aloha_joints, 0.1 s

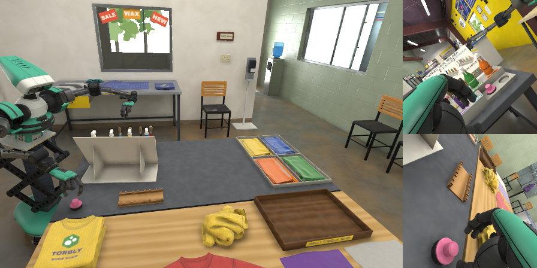R joints 81 60 -58 58 74 -49 -22, 687 -535 84, 19 -24 -95, 97 20 14, 45, tips 14 17 124, 24 77 126, 7 77 126, -10 40 66, -22 39 59. L joints 119 55 -122 57 -5 87 82, 565 301 159, 1 -50 -86, -4 86 -50, 36, tips 14 -22 124, 23 -72 125, 7 -73 125, -10 -40 67, -21 -39 60. Torso joints 184. Base. Camera 1382 -1326 806, -12 90 -41, 99 14 4
[2.080, 0.968, -2.133, 0.999, -0.081, 1.520, 1.431, 0.37, 0.014, -0.022, 0.124, 0.023, -0.072, 0.125, 0.007, -0.073, 0.125, -0.010, -0.040, 0.067, -0.021, -0.039, 0.060, 1.409, 1.050, -1.008, 1.015, 1.293, -0.852, -0.383, 0.47, 0.014, 0.017, 0.124, 0.024, 0.077, 0.126, 0.007, 0.077, 0.126, -0.010, 0.040, 0.066, -0.022, 0.039, 0.059, 0.184, 0.000, 0.000, 0.000]

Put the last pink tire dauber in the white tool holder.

[2.079, 0.967, -2.133, 0.998, -0.080, 1.520, 1.430, 0.37, 0.015, -0.022, 0.124, 0.023, -0.071, 0.125, 0.006, -0.072, 0.125, -0.010, -0.040, 0.067, -0.021, -0.039, 0.060, 1.408, 1.046, -1.008, 1.010, 1.290, -0.845, -0.384, 0.47, 0.015, 0.017, 0.124, 0.024, 0.076, 0.126, 0.007, 0.077, 0.126, -0.010, 0.040, 0.065, -0.021, 0.039, 0.059, 0.184, 0.000, 0.000, 0.000]
